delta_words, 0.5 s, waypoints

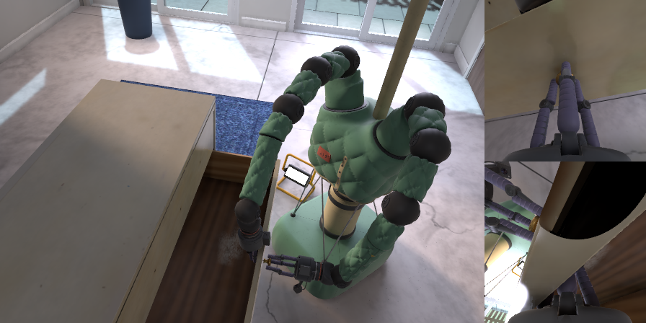R 96 1148 754, 15 99 -3, -65 7 -75, 3. L 152 1154 743, -98 0 19, 19 -17 97, 30. Camera 1692, 3 68 73, 100 -5 0

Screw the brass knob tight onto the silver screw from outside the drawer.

R right 2 down 1 tipaway 0 close 3 L up 1 tipnear 74 tipleft 14 close 9
